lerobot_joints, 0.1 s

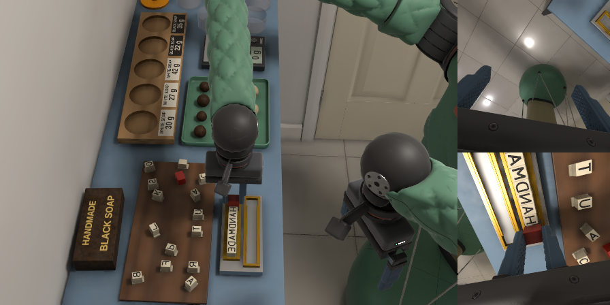R joints 114 34 -109 112 -74 78 5, 696 -60 60, 0 0 -100, 92 -39 0, 23. L joints 125 56 -99 121 -63 98 -115, 595 242 250, 0 0 -100, 0 -100 0, 110. Torso joints 492. Camera 974 611 1038, -24 -61 -76, -93 36 1
{"right_j1.pos": 113.6, "right_j2.pos": 34.4, "right_j3.pos": -109.5, "right_j4.pos": 111.5, "right_j5.pos": -74.0, "right_j6.pos": 77.6, "right_j7.pos": 5.2, "right_grip.pos": 21, "left_j1.pos": 125.1, "left_j2.pos": 56.1, "left_j3.pos": -98.6, "left_j4.pos": 120.6, "left_j5.pos": -63.1, "left_j6.pos": 97.9, "left_j7.pos": -115.1, "left_grip.pos": 100, "t1.pos": 492.3}

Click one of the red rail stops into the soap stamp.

{"right_j1.pos": 113.2, "right_j2.pos": 34.3, "right_j3.pos": -109.6, "right_j4.pos": 111.6, "right_j5.pos": -74.4, "right_j6.pos": 77.3, "right_j7.pos": 5.3, "right_grip.pos": 0, "left_j1.pos": 125.1, "left_j2.pos": 56.1, "left_j3.pos": -98.6, "left_j4.pos": 120.6, "left_j5.pos": -63.1, "left_j6.pos": 97.9, "left_j7.pos": -115.1, "left_grip.pos": 100, "t1.pos": 492.3}
